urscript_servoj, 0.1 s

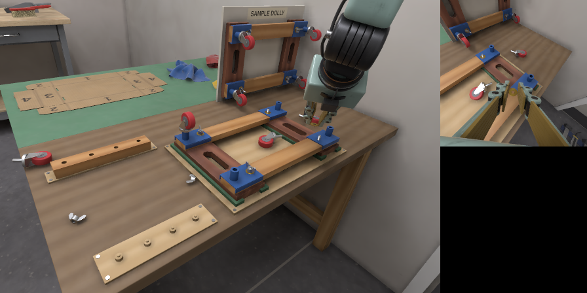R joints 10 42 128 -126 34 -12, 740 -280 947, 38 -52 -76, -81 -58 0, 23. Torso joints 180. Base. Camera 358 417 1297, 64 -55 -54, -62 -78 7
servoj([0.1752, 0.7324, 2.2414, -2.2065, 0.5940, -0.2031])
rq_move(222)
set_torso([0.180])
set_base([0.000, 0.000, 0.0000])

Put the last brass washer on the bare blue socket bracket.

servoj([0.2077, 0.7963, 2.2098, -2.1885, 0.6630, -0.1652])
rq_move(230)
set_base([0.000, 0.000, 0.0004])
